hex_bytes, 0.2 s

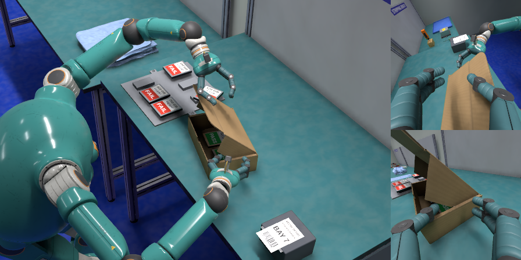R 137 1237 1212, 26 26 93, 96 1 -27, 62, tips 0 -41 146, 12 39 147, -12 38 147. L 102 1076 1334, 43 54 -72, -90 31 -30, 42, tips 0 30 146, 12 -29 146, -12 -29 147. Base. Camera 1327, 1 67 74, 100 -2 0

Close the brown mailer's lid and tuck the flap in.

7D880A88C7CF80180F810800800800800800800800800800800800800800800800AA4800800800800800800800800800800800800
